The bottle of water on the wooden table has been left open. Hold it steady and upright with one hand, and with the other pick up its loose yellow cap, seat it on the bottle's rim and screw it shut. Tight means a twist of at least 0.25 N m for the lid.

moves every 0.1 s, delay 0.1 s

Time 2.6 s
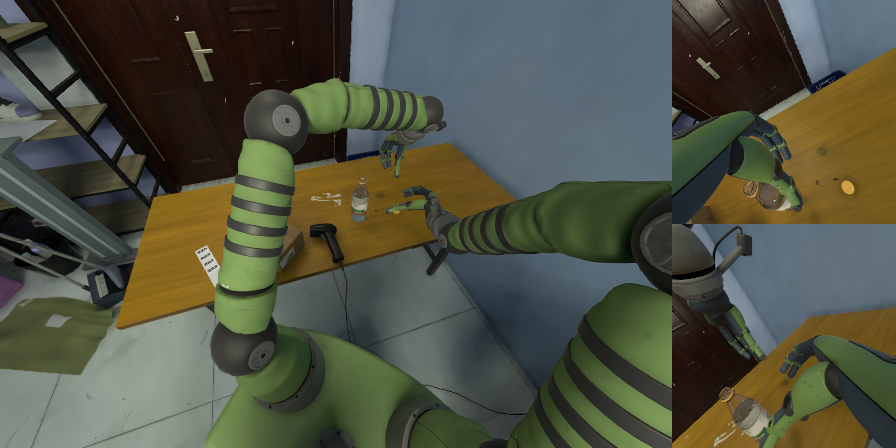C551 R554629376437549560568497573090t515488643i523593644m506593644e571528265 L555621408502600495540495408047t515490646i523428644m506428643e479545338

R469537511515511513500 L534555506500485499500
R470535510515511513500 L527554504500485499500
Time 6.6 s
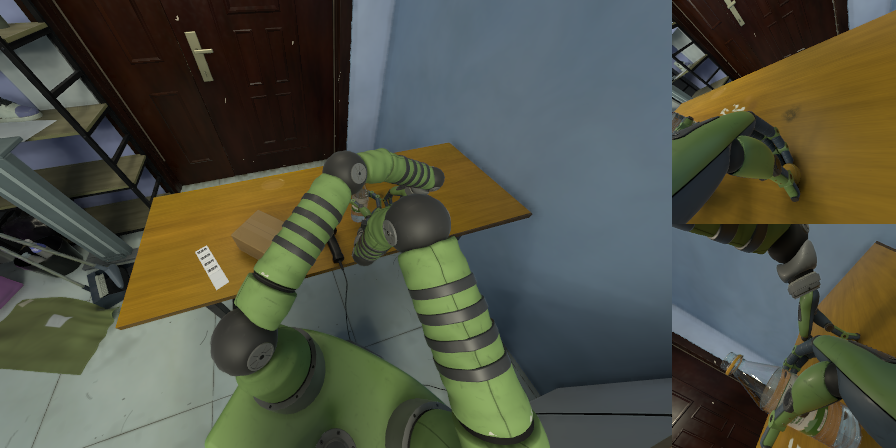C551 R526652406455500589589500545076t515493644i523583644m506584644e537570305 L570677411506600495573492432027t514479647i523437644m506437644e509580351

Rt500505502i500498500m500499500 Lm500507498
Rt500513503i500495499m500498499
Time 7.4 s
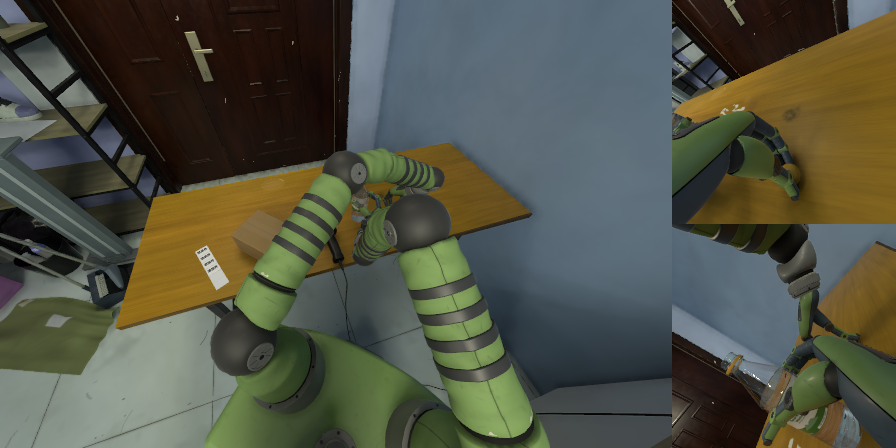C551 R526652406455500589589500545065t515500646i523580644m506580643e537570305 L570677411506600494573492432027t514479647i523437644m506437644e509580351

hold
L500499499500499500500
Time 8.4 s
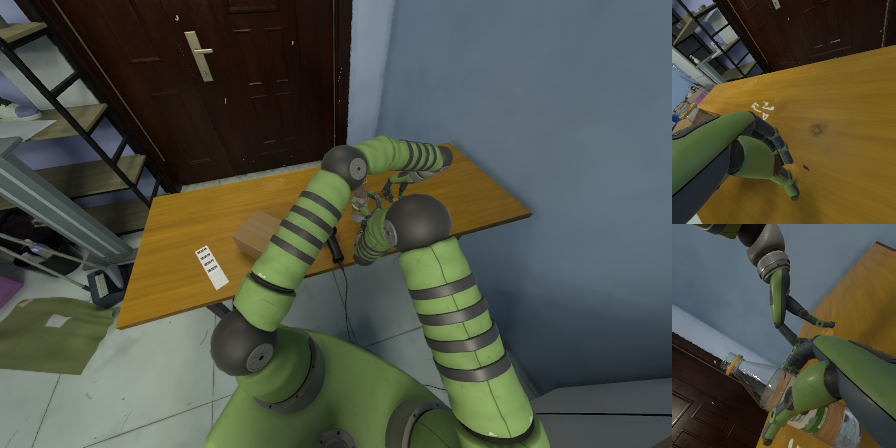C551 R526652406455500589589500545064t515500646i523579644m506580643e537570305 L566657411507600497589492455026t514479647i523437643m506437644e508574348

L470440494499481501500
L465443494499481501500
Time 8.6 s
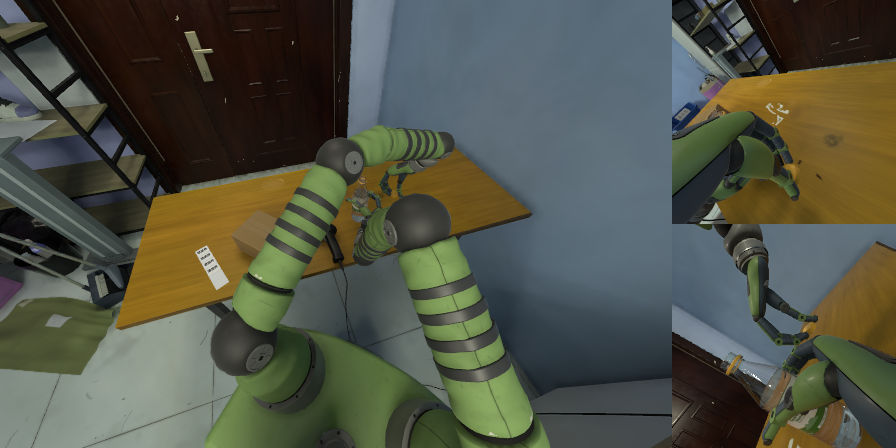C551 R526652406455500589589500545064t515500646i523579644m506580643e537570305 L562646410507600498594492466026t514479647i523437643m506437644e505569347

Rt500512502m500493499 L461446493500480501500e475477496
L458449493500480500500
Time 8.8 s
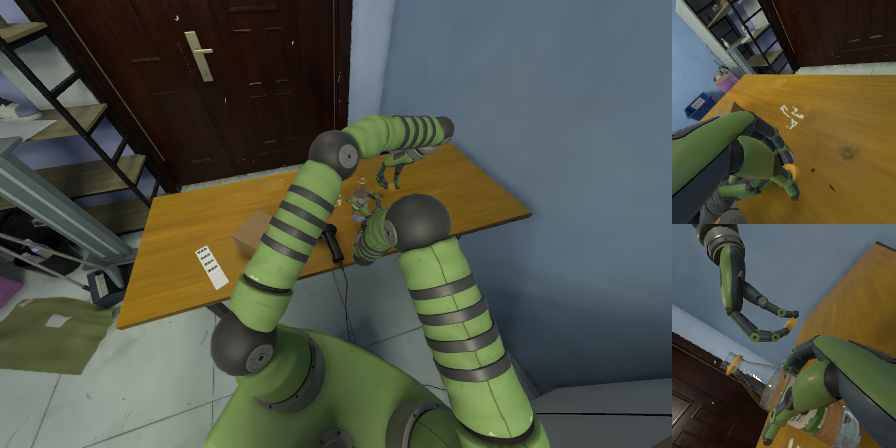C551 R526652406455500589589500545064t515500646i523579644m506580643e537570305 L556636409507600498597492477026t514479647i523437643m506437644e502564346

L455455492500481500500
L453461492500481500500e474473489
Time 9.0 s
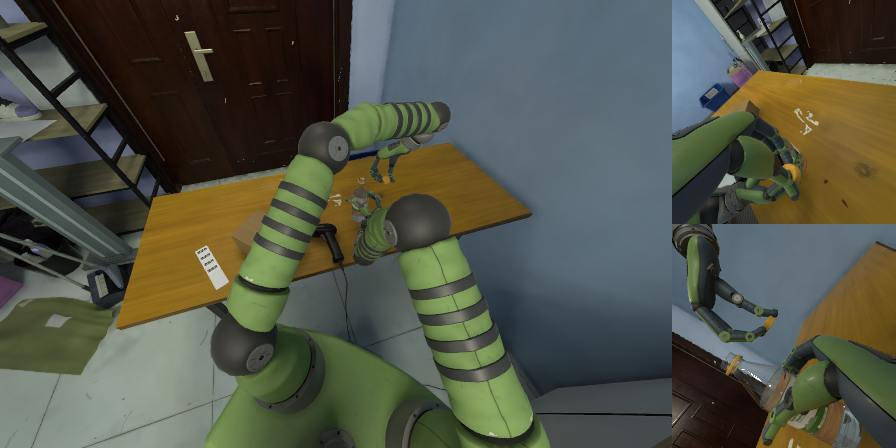C551 R526652406455500589589500545064t515500646i523579644m506580644e537570305 L549627409507600499599492489026t514479647i523437643m506437644e497560345

L454474492499481501500t502483500i499510497e478476488
L459487493499481501500t502484500m500506498e485481488
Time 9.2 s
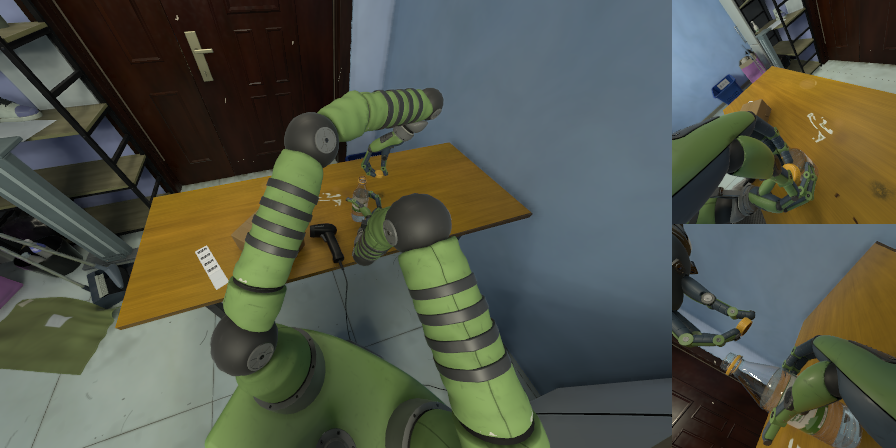C551 R526652406455500589589500545064t515500646i523579644m506580644e537570305 L541620407508600500600492500026t514479647i523437643m506437644e491555343

L471501495499484500500t502485500e490490494
L482510496500488500500i499509497
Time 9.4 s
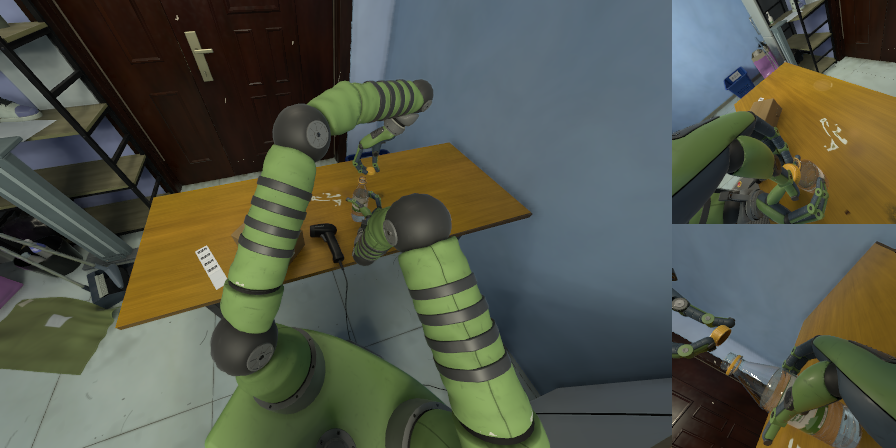C551 R526652406455501589589500545064t515500646i523579644m506580644e537570305 L533617406508600501599492511026t514479647i523437644m506437644e488551341

L492509497
L497505498500497501500
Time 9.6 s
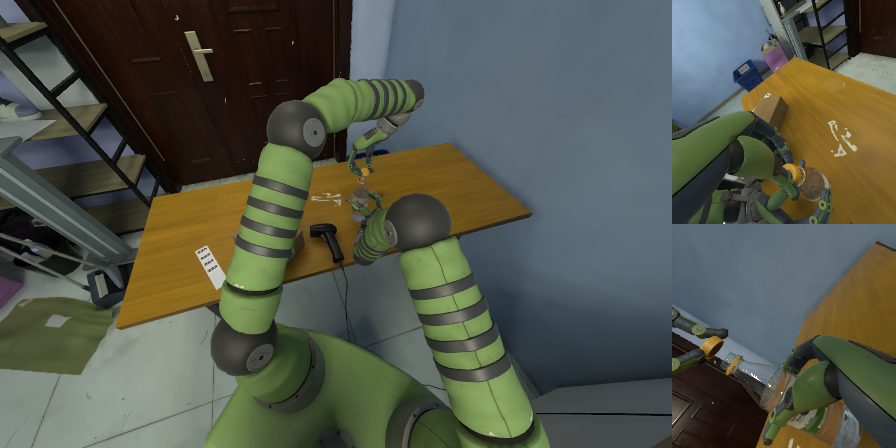C551 R526652406455500589589500545064t515500646i523579644m506580644e537570305 L529619406508600501598492520027t515479647i523437644m506437644e487549340

Lt502486500m500505498
hold
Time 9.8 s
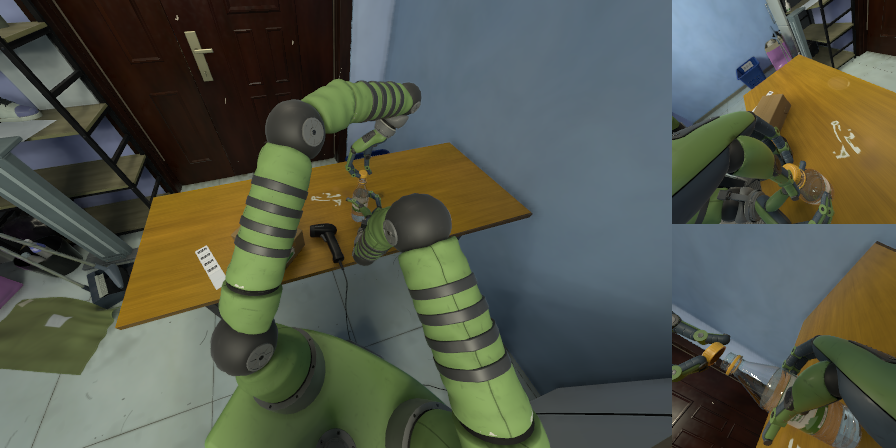C551 R526652406455501589589500545064t515500646i523579644m506580644e537570305 L528620406507600501597492522027t515479647i524437644m506437644e486549340

hold
Lt502487500i498508498
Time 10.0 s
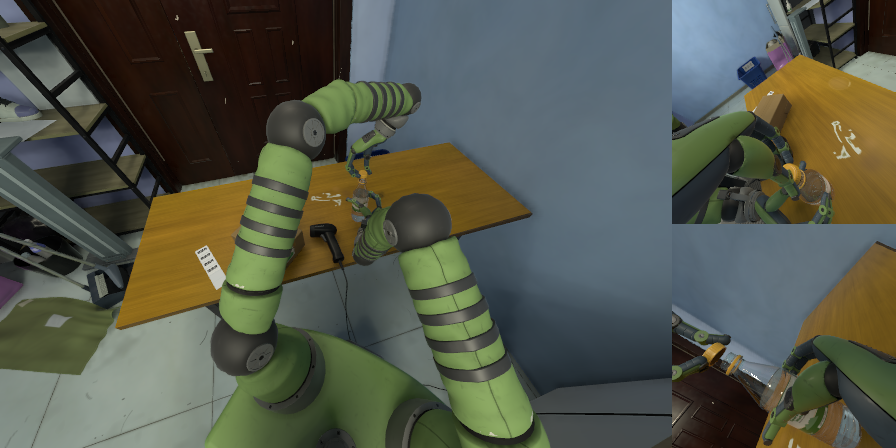C551 R526652406455501589589500545064t515500646i523579644m506580644e537570305 L528620406507600501597493522027t515479647i524437644m506437644e487550341

hold
hold
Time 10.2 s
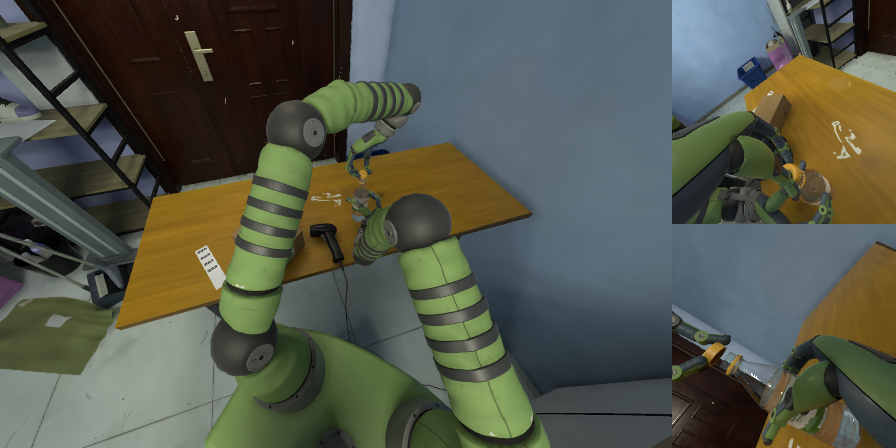C551 R526652406455501589589500545064t515501646i523579644m506580644e537570305 L528620406507600501597493522027t515479647i523437644m506437644e487550341

hold
L501499498t500488500
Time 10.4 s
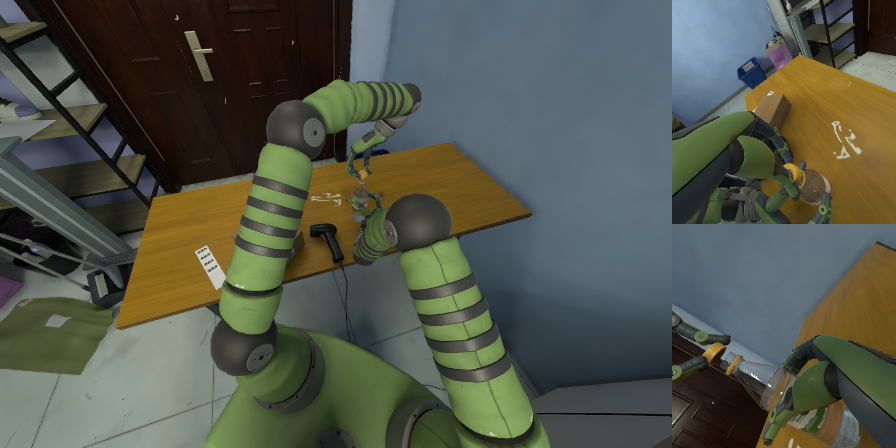C551 R526652406455501589589500545064t515501646i523579644m506580644e537570305 L529620406507600501597493522027t516479647i523437644m506437644e487550341

Rt501511502m500494499 Lt500489500m500504498
Li499507498
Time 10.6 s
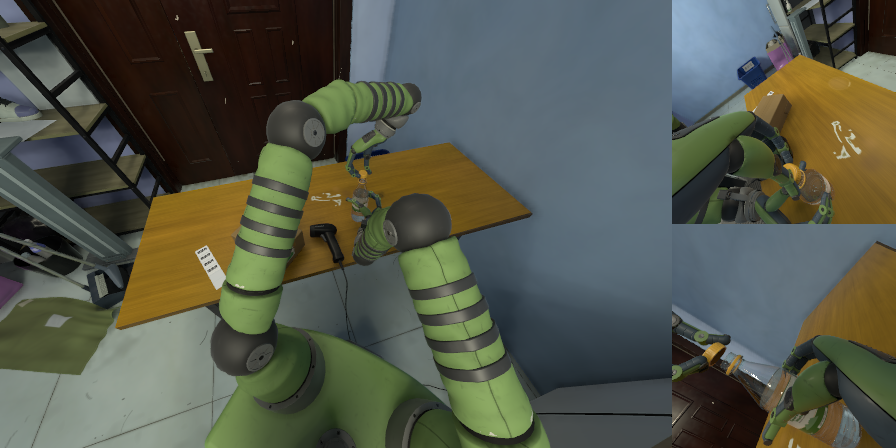C551 R526652406455501589589500545064t515500646i523579644m506580644e537570305 L529620406507600501597493522027t516479647i523437644m506437644e487550341

Lt501489500
Lt501490500m500503499
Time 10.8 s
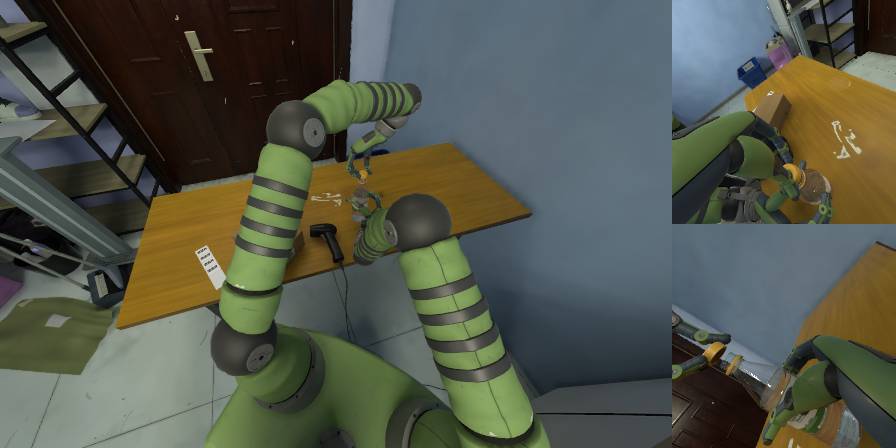C551 R526652406455501589589500545064t515500646i523579644m506580644e537570305 L529620406507600501597493522027t515480647i523437644m506438643e487550340

L500500499501500499500i500506498
L499504498503500497500t501491500
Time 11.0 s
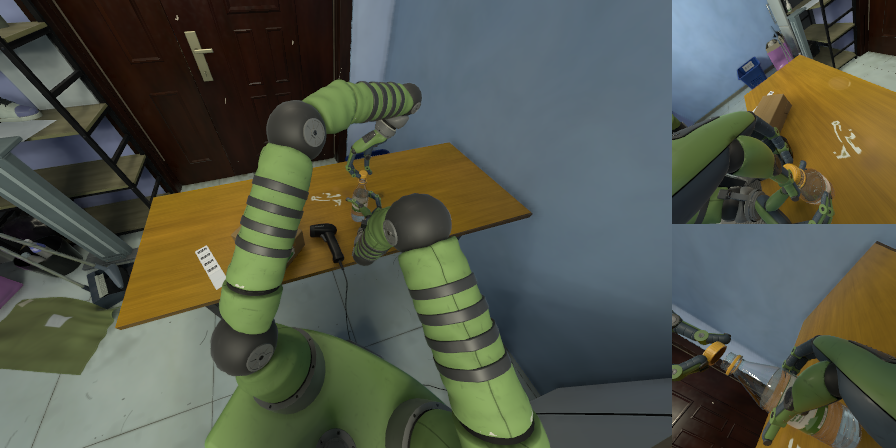C551 R526652406455501589589500545064t515500646i523579644m506580644e537570305 L529620406507600501597493522027t515480647i523437644m506438643e487550340

L499507497503500496500t501492500i500505498
L499509497t501494501i499504499m500502500
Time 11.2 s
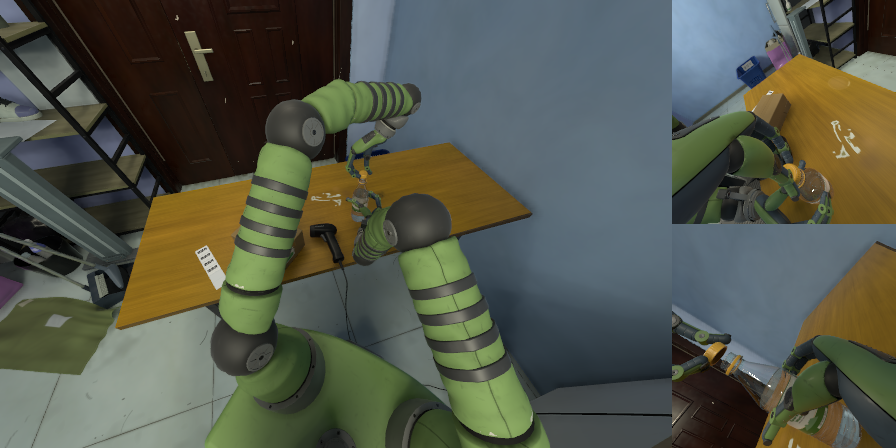C551 R526652406455501589589500545064t515500646i523579644m506580644e537570305 L529621406508600502597491522027t515480647i523437644m506437644e486549340

L500509498501500499500t501495500i499503499
L500507499t500496500i499502499
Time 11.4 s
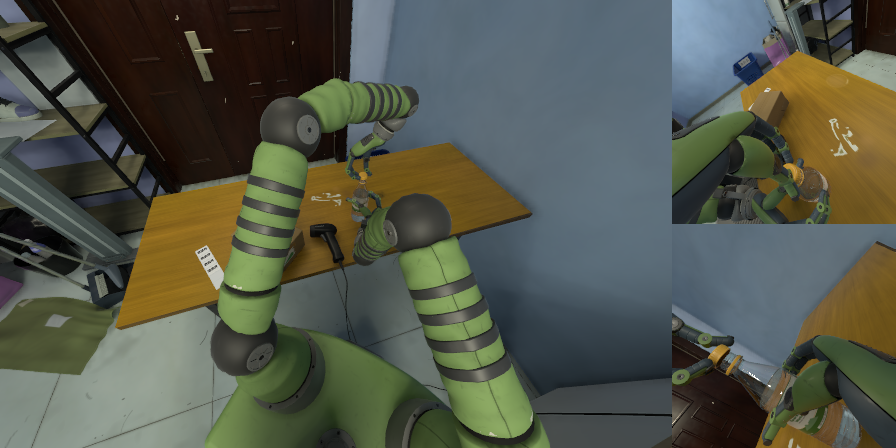C551 R526652406455501589589500545064t515500646i523579644m506580644e537570305 L529622405510599504597489522028t515480647i524437644m506437644e484548340

L500505498t500495500i499503499m500502499
hold
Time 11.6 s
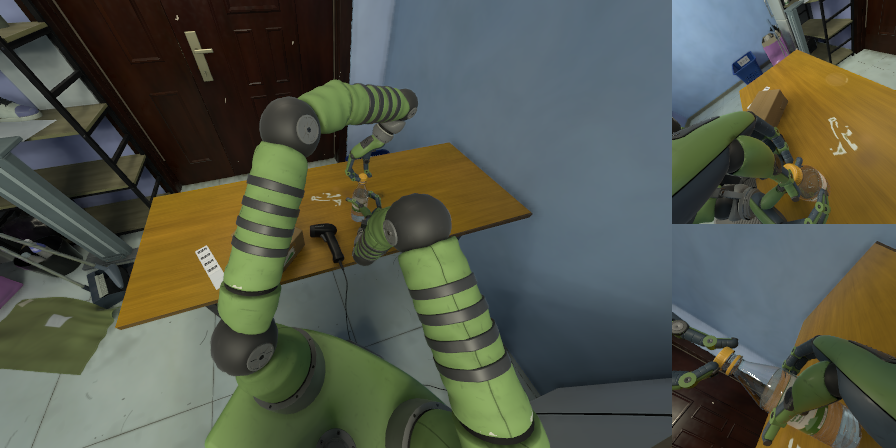C551 R526652406455501589589500545064t515500646i523579644m506579644e537570305 L529624405511599504597489522028t515480647i523436644m506437644e484548340

L500500498500504500500t500497500
L500500499500512500500
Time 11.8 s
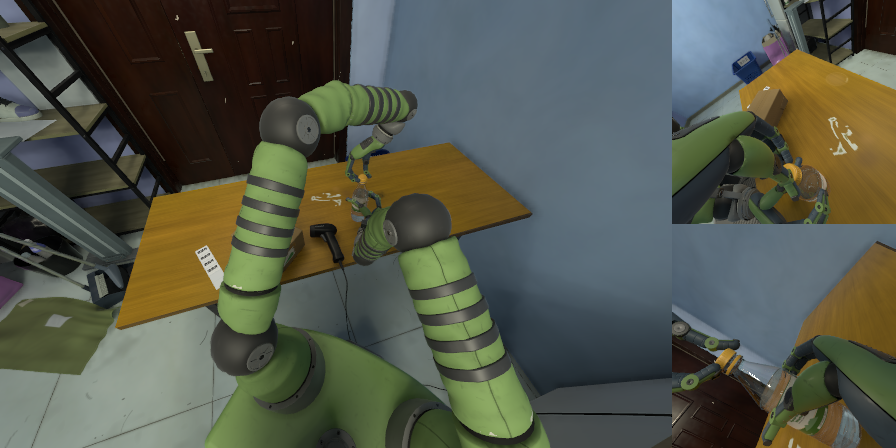C551 R526652406455501589589500545064t515500646i523579644m506579644e537570305 L528625405511599504597489522028t515480647i523436644m506437644e484548340

L500500499500524500500
L500500499500535500500t500495500i500504499
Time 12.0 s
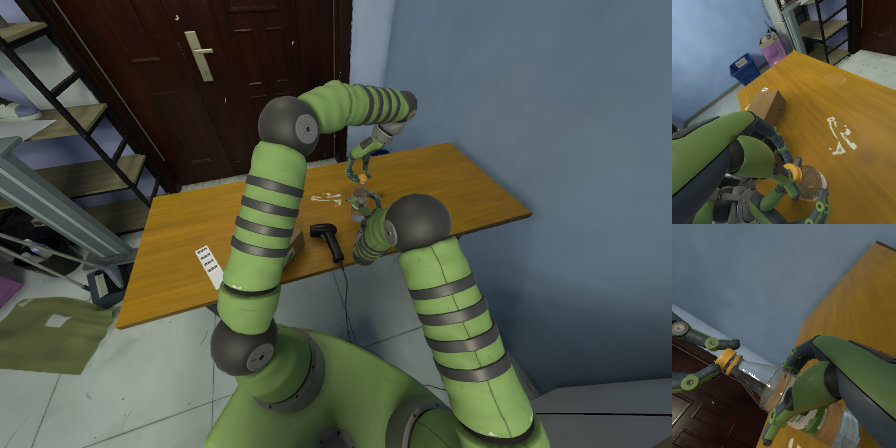C551 R526652406455500589589500545064t515500646i523579644m506579644e537570305 L528625405511599504598489518028t516480647i523436644m506437644e484547339

L501500498501545500500t499495500
L500500499501553500500
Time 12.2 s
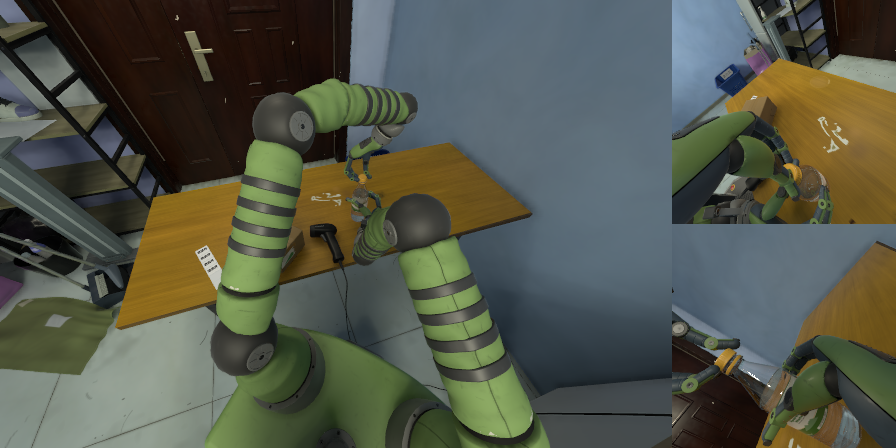C551 R526652406455500589589500545064t515500646i523579644m506579644e537570305 L528625405512599502599488499028t516480647i523436644m506437644e482545338

L500500499501559500500e465481486
L500500499501561500500
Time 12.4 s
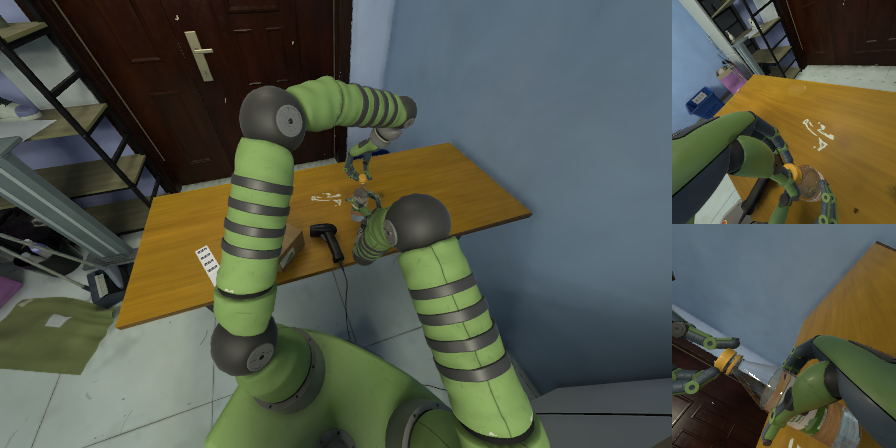C551 R526652406455500589589500545064t515500646i523579644m506579644e537570305 L528625405512599499595488470028t515480647i523437644m506437644e477542335

L500500499501562500500
L501500498501562500500
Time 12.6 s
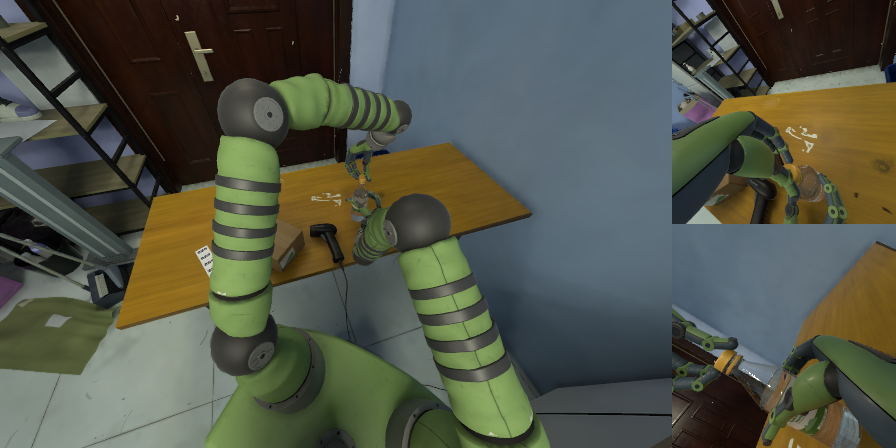C551 R526652406455501589589500545064t515500646i523579644m506579644e537570305 L528625405511599494578488438028t515480647i523437644m506437644e471539333

L501500498501562500500
L501500499501562500500t500496500
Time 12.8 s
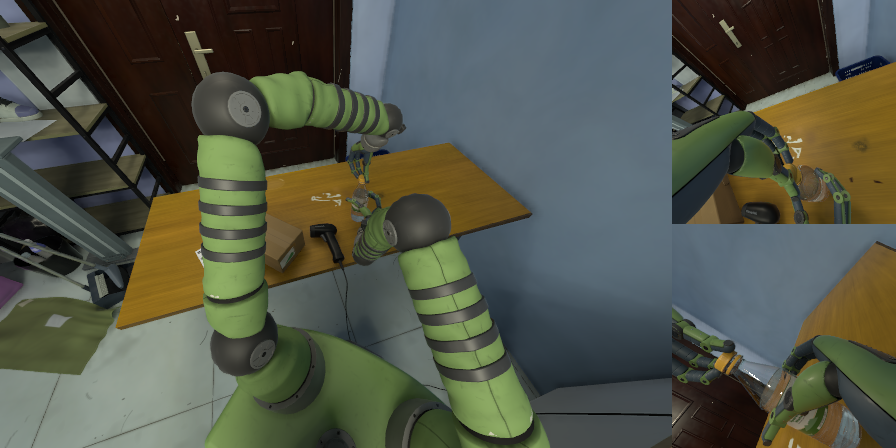C550 R525653410455500589589500545064t515500646i523579644m506579644e537571309 L527626409508599491551488414028t515480647i523437644m506437644e464537334

L500500499500560500500
L500500499500555499500i499503499
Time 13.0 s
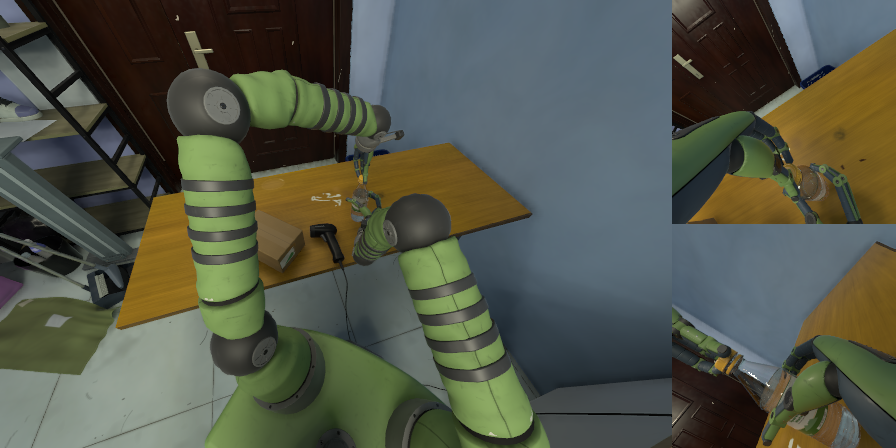C550 R525653410455500589589500545064t515500646i523579644m506579644e537571309 L527626409504599489516489402028t515480647i523437644m506437644e457536332

L500500499500551499500e470509508
L500500500501548499500
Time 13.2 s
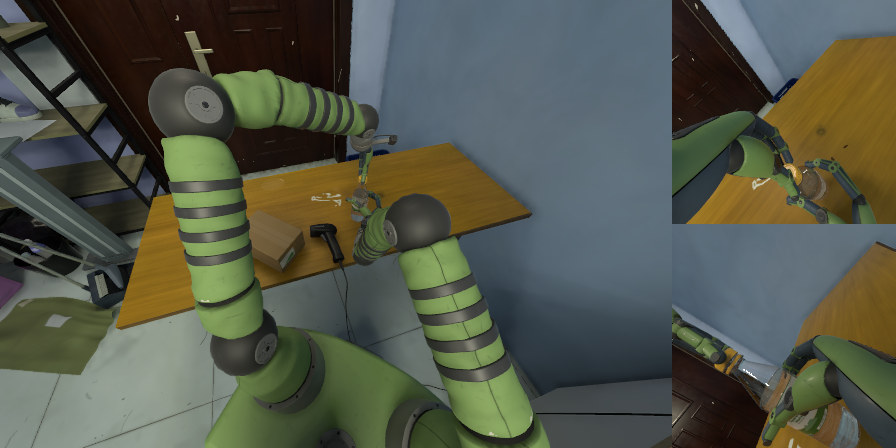C550 R525653410455500589589500545064t515500646i523579644m506579644e537571309 L527626409499599488482488402028t515480647i523436644m506437644e452536332

L500500500501546499500t499495500i500504499
L500500500500546499500t499490500i499507498m500504498
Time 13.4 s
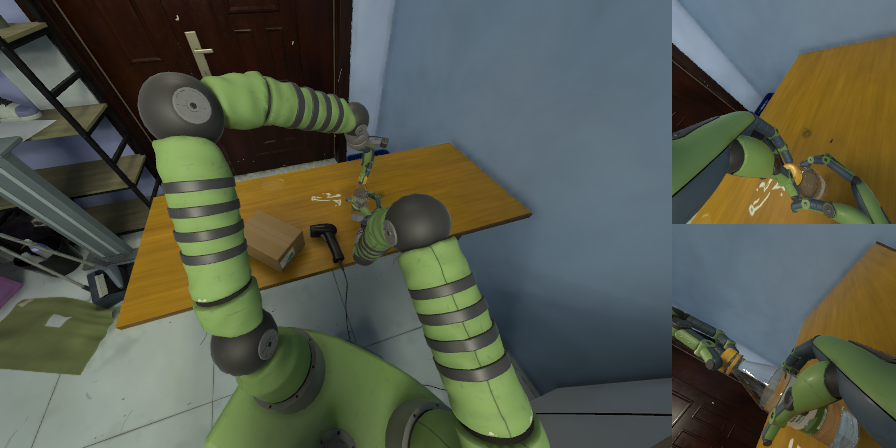C550 R525653410455500589589500545064t515500646i523579644m506579644e537571309 L527626409496599489455489412028t515480647i523436644m506437644e447538333

Ri499489498m499495499 L501500499499548499500t500479500i499513496m500507497e473532531
L501500499499550499500t501468498i498519493m500510496
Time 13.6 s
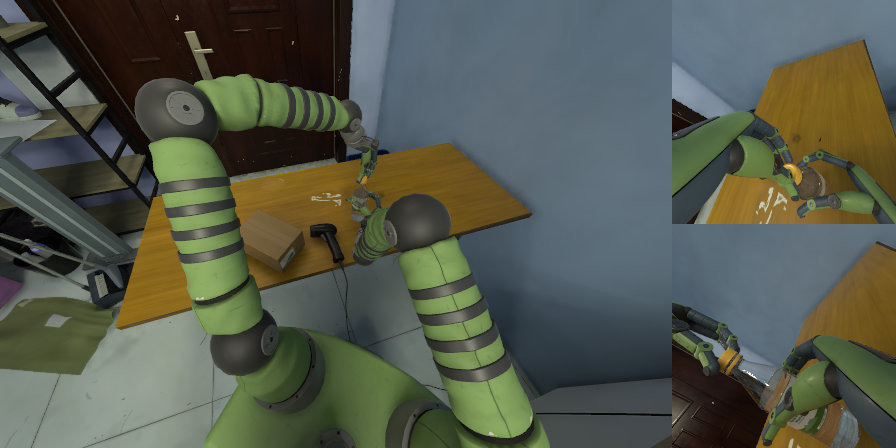C550 R525653410455500589589500545064t515500646i523579644m506579644e537571309 L527626409493599491433489427028t515479647i523437644m506437644e443541336

L500500499499554499500m500511496
L500500499499558499500t503467497i497519493m500513495
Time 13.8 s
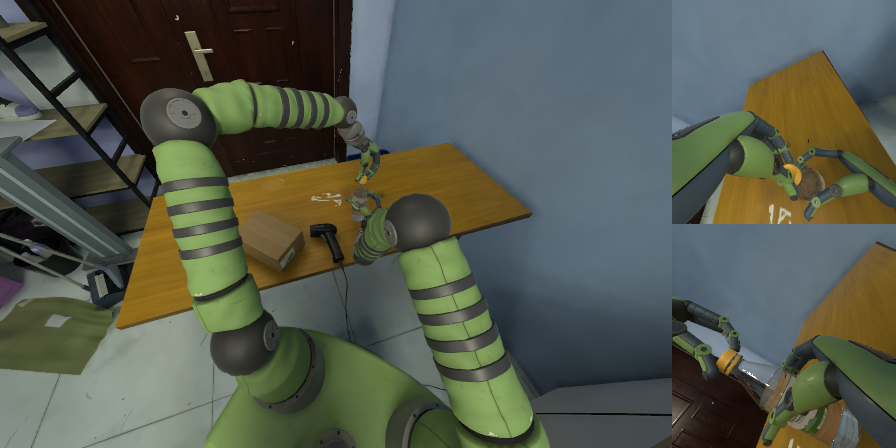C550 R526653410455500589589500545064t515500646i523579644m506579644e537571309 L527626409491599493414489450026t514478647i524438643m506437644e439546342

L500500499499561499500t504468498
L501500499499562499500t505468498e511555544
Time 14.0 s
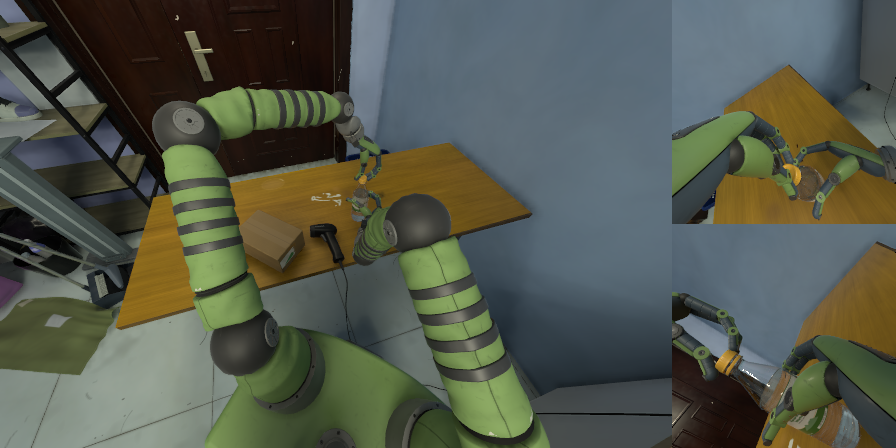C550 R526653410455501589589500545064t515500646i523579644m506580644e537571309 L527626409489599496403488481025t512478646i524438643m506437644e436554349

L501500499499562499500
L501500498499562500500t505470498
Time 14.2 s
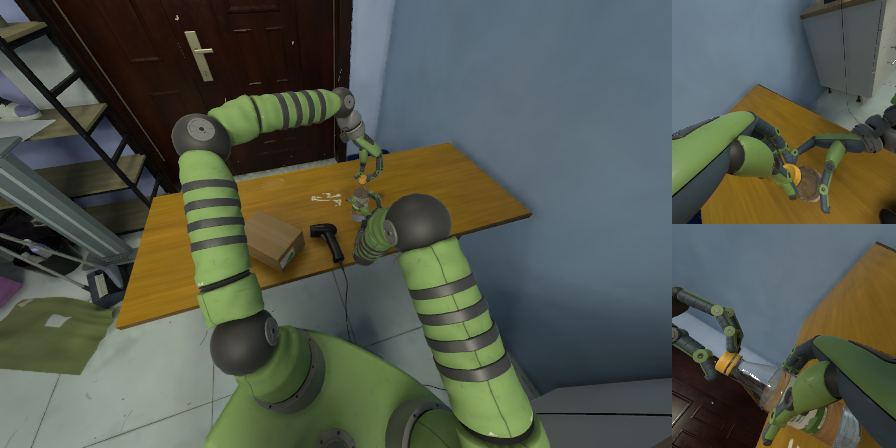C550 R526653410455501589589500545064t515500646i523579644m506580644e537571309 L527626410488599501402488517025t513477647i524438644m506437644e437563356

L500500498499562500500
L501500498499562500500
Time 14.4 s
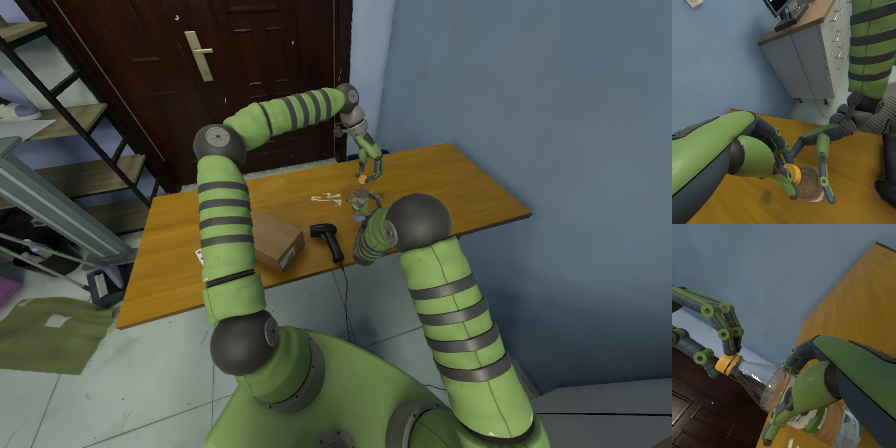C550 R526653410455501589589500545064t515500646i523579644m506580644e537571309 L527626410490599505415489551025t513477647i524438644m506437644e442570362

L501500498499559501500
L501500497499553501500
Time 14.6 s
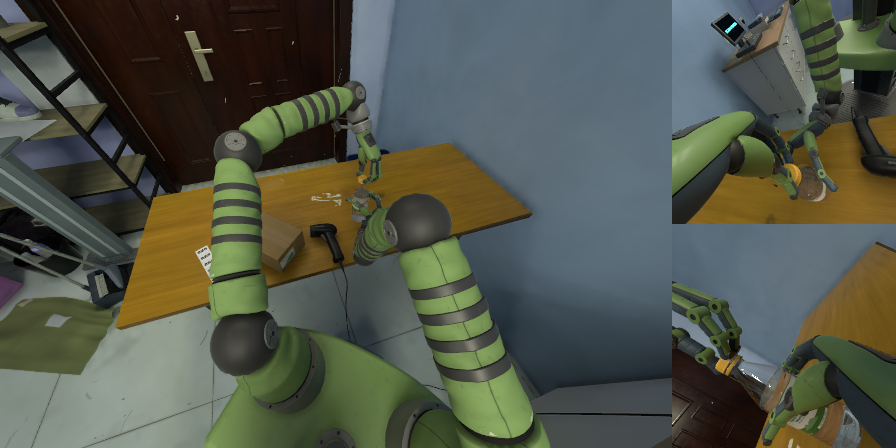C550 R526653410455501589589500545064t515500646i523579644m506580644e537571309 L527626410492599509439489578025t514478647i524438644m506437644e449575366

L500500497499546501500
L500501497499538501500e531501500
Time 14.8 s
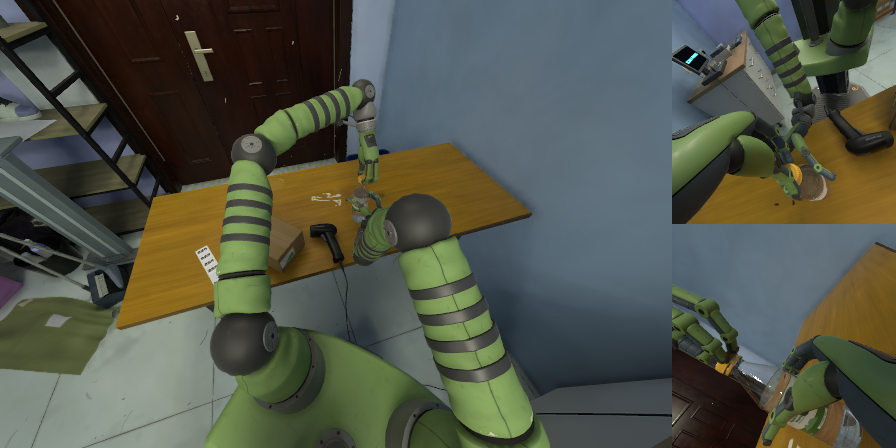C550 R526653410456501590590500544064t515500646i523579644m506579644e537571309 L527626410496599511467488594025t517478647i524438644m505438644e456578367

L500501498499530501500t498468498m501510496e526494497
L500501498500523502500t496467497e521490495
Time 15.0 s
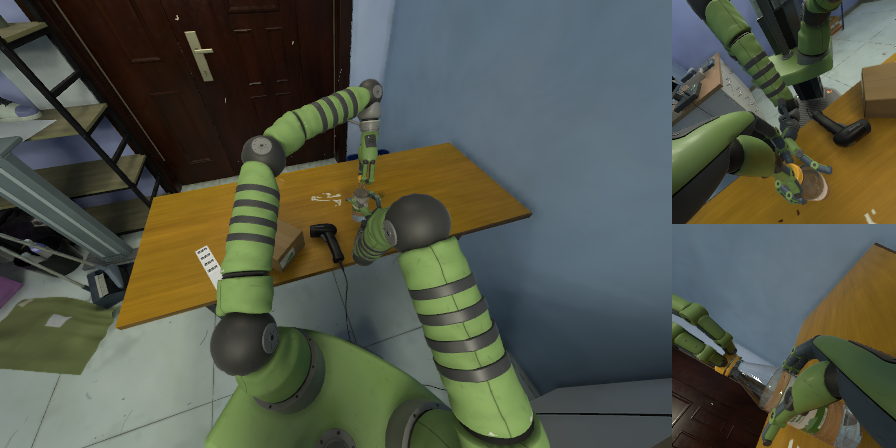C551 R526652406456501590590500544065t515500646i523579644m506579644e537570305 L528625406499599511491488599025t520478647i523438644m505440644e462578364

L499501498500515501500
hold
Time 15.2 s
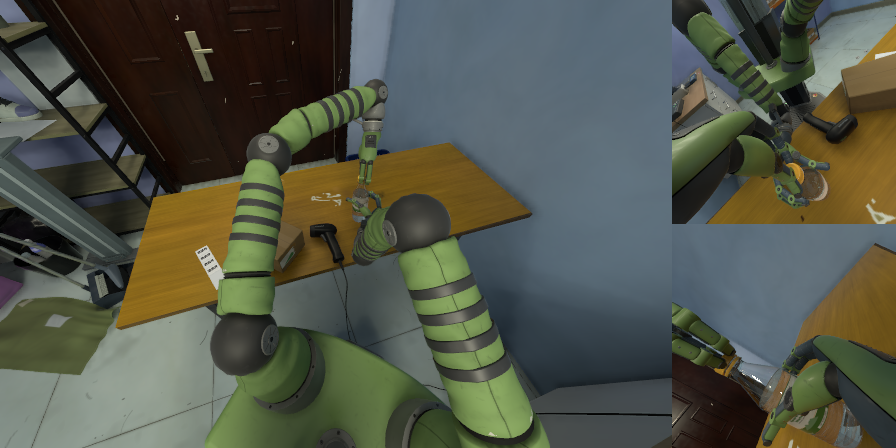C551 R526652406456500590590500544065t515500646i523579644m506580644e537570305 L529625406500599512505488599024t520478647i523437644m505440643e465576363

L499501498499503501500t495468497m501508496
hold
